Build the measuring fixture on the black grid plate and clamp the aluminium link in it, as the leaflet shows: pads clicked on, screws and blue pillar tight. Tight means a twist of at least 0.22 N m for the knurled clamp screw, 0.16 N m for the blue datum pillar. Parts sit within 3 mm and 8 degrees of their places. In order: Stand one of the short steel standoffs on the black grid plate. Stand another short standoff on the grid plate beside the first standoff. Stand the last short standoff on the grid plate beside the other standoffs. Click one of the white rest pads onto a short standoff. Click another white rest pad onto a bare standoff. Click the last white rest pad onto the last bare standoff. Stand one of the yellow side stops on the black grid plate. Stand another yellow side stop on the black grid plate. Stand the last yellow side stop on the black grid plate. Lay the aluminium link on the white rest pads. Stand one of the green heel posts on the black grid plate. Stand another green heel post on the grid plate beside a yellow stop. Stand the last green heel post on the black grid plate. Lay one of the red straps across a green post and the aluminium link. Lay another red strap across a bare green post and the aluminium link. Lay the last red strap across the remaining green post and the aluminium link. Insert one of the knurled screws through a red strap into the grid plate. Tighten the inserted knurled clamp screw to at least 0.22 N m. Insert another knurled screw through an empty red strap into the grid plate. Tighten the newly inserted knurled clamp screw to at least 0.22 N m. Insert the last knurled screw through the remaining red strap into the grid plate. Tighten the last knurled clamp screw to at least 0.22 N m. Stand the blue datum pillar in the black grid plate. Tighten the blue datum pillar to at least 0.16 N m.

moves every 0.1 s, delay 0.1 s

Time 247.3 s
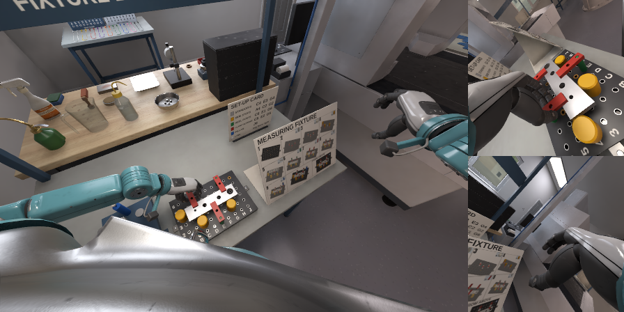C553 R595569331514583554520444580065t515506625i524587625m507587626e630562231 L461644308500600499415500448022t515473625i524436626m507436625e380576261 E514553

Lt500509500i500490500m500490500
Lt500506500
Lm500495500
hold
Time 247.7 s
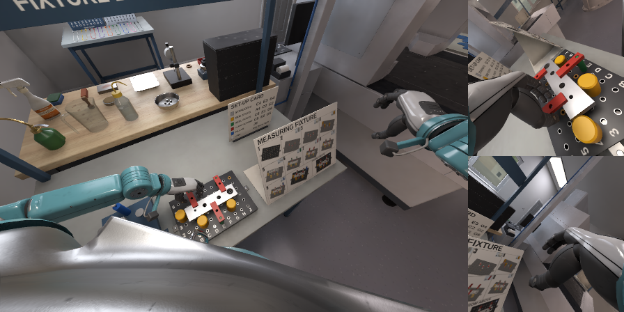C553 R595569331514583554520444580065t515506625i524587625m507587626e630562231 L461644308500600499415500448038t515480625i524427626m507427625e380576261 E514553

hold
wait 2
L500498500
L500492500
L500485500
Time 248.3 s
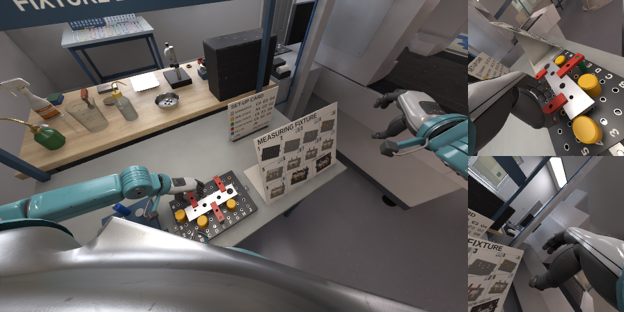C553 R595569331514583554520444580065t515506625i524587625m507587626e630562231 L461643308501600499415500448041t515481625i524426626m507425625e380576261 E514553

L500476500
L500469500
L500467500
L500470500
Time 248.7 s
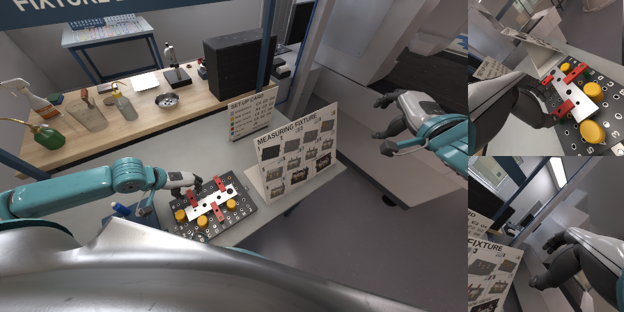C553 R595569331514583555520444580065t515506625i524587625m507587626e630562231 L461633308500600499415500448041t515481625i524426626m507425625e378571263 E514553

L500482500
L500494500
hold
L500500500
Le501503498
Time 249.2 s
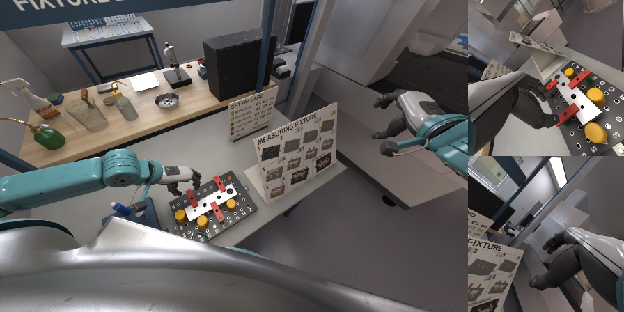C553 R595569331514583554520444580065t515506625i524587625m507587626e630562231 L461626308500600499415500448041t515481625i524426626m507425625e376566265 E514553

Le503511492
Le506520485
Le510527480
Le513530478
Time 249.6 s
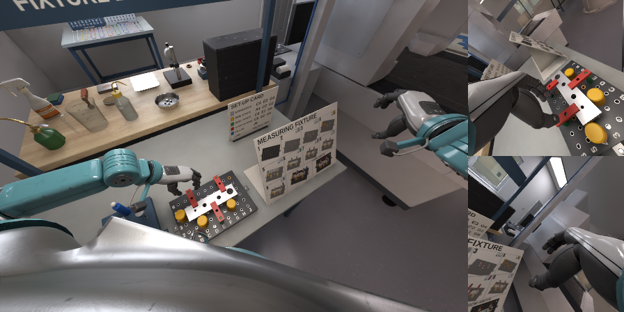C553 R595569331514583554520444580065t515506625i524587625m507587626e630562231 L461626308501600499415500448041t515481625i524426626m507425625e378573260 E514553

Le516531478
L500500500e519531478
Le520528481
hold
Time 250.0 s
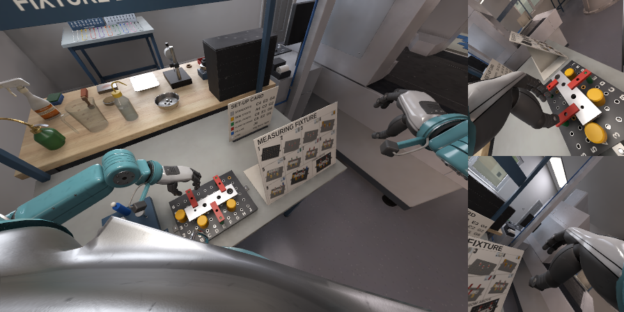C553 R595569331514583554520444580065t515506625i524587625m507587626e630562231 L461626308501600499415500448041t515481625i524426626m507425625e385585251 E514553

hold
hold
L483504495500506500500e488485491
L467507489500511500500
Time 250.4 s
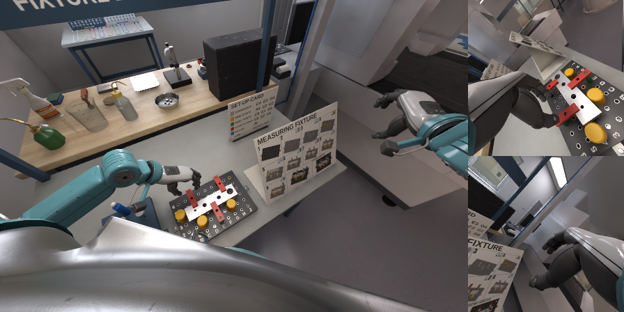C553 R595569331514583554520444580065t515506625i524587625m507587626e630562231 L458627307500600499413500451041t515481625i524426626m507425626e384584248 E514553

L457508485500514500500
L455509485500515500500e478462481
L454509486500516500500e486471479
L453509486501516500500
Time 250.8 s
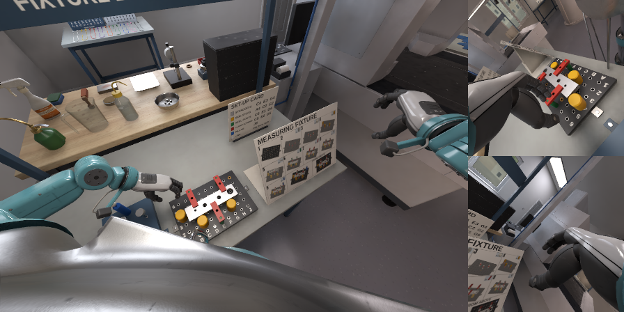C553 R595569331514583555520444580065t515506625i524587625m507587626e631562231 L442630301501600499405500468041t515481625i524426626m507425626e376572242 E514553

L453510486501516501500e500493478
L454511485500515501500e505503479
L460517487500514501500
L469523489500511500500
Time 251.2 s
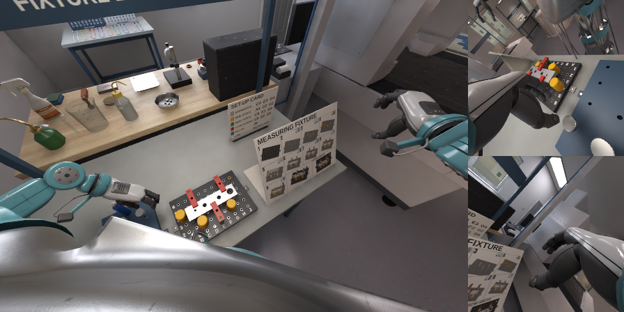C553 R595569331514583555520444580065t515506625i524587625m507587626e630562231 L423634296501600501401501489041t515481625i524426626m507425625e376568232 E514553

L483524494499506501500
L494520498
L499512500500501501500
L500505500
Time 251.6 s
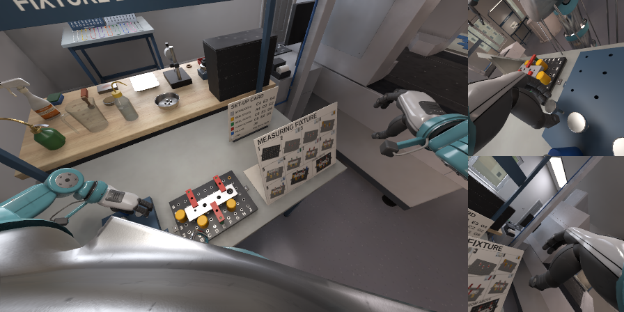C553 R595569331514583554520444580065t515506625i524587625m507587626e630562231 L416643293500600500400500497041t515481625i524426626m507425626e377569232 E514553

hold
hold
L501500500
L501500499
hold
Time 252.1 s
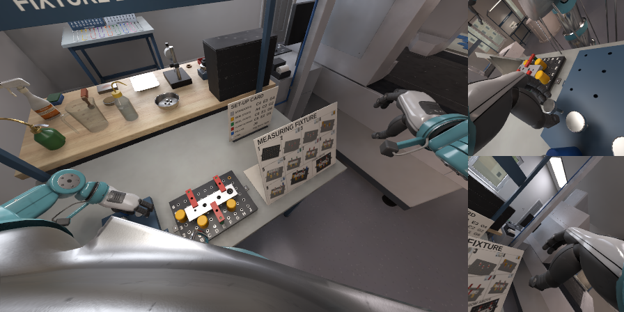C553 R595569331514583554520444580065t515506625i524587625m507587626e630562231 L416644293500600500400500498041t515481625i524426626m507425626e377570232 E514553

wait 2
Lt500493500i500506500m500505500
hold
Lt500493500i500506500m500505500
Lt500495500i500506500m500506500
